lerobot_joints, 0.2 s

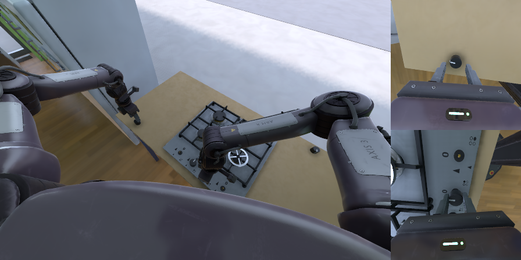R joints 82 13 -114 116 -69 -18 121, 281 -17 906, 0 0 -100, -94 34 0, 32. L joints 90 54 -120 69 -62 10 -98, 523 439 914, 0 0 -100, -43 -90 0, 48. Torso joints 837. Base. Head 10 58. Camera 124 15 1534, 52 9 -85, 17 -98 0
{"right_j1.pos": 82.3, "right_j2.pos": 12.8, "right_j3.pos": -114.4, "right_j4.pos": 115.6, "right_j5.pos": -69.2, "right_j6.pos": -18.0, "right_j7.pos": 120.9, "right_grip.pos": 29, "left_j1.pos": 89.8, "left_j2.pos": 54.0, "left_j3.pos": -119.6, "left_j4.pos": 68.7, "left_j5.pos": -61.6, "left_j6.pos": 10.3, "left_j7.pos": -98.2, "left_grip.pos": 43, "t1.pos": 837.4, "forward.pos": 0.0, "left.pos": 0.0, "turn_left.pos": 0.0, "pan.pos": 10.0, "tilt.pos": 58.1}

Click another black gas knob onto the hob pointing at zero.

{"right_j1.pos": 81.7, "right_j2.pos": 12.0, "right_j3.pos": -114.7, "right_j4.pos": 114.0, "right_j5.pos": -69.2, "right_j6.pos": -18.1, "right_j7.pos": 120.9, "right_grip.pos": 20, "left_j1.pos": 87.5, "left_j2.pos": 52.5, "left_j3.pos": -119.8, "left_j4.pos": 66.5, "left_j5.pos": -59.8, "left_j6.pos": 10.3, "left_j7.pos": -98.3, "left_grip.pos": 43, "t1.pos": 837.4, "forward.pos": -0.1, "left.pos": 0.0, "turn_left.pos": 0.0, "pan.pos": 10.1, "tilt.pos": 58.1}
